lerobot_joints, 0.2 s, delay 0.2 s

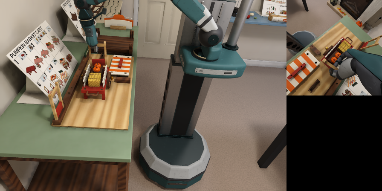R joints 91 44 72 71 -93, 15 -558 1012, -60 7 -80, 80 10 -59, 0, tips 18 45 121, 18 60 108, 5 40 64. Torso joints 657. Base. Camera 991 -345 1501, -77 4 -63, -1 100 8
{"j1.pos": 91.1, "j2.pos": 43.6, "j3.pos": 71.6, "j4.pos": 71.4, "j5.pos": -93.4, "grip.pos": 0, "thumb_x.pos": 17.7, "thumb_y.pos": 45.4, "thumb_z.pos": 120.7, "index_x.pos": 18.4, "index_y.pos": 59.5, "index_z.pos": 108.0, "middle_x.pos": 5.4, "middle_y.pos": 40.3, "middle_z.pos": 64.1, "t1.pos": 657.4, "forward.pos": 0.0, "left.pos": 0.0, "turn_left.pos": 0.0}

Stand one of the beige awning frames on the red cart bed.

{"j1.pos": 91.3, "j2.pos": 44.1, "j3.pos": 71.7, "j4.pos": 70.8, "j5.pos": -93.6, "grip.pos": 0, "thumb_x.pos": 17.8, "thumb_y.pos": 50.5, "thumb_z.pos": 119.2, "index_x.pos": 18.5, "index_y.pos": 58.9, "index_z.pos": 107.7, "middle_x.pos": 5.5, "middle_y.pos": 40.5, "middle_z.pos": 63.9, "t1.pos": 657.4, "forward.pos": -0.1, "left.pos": 0.0, "turn_left.pos": 0.0}
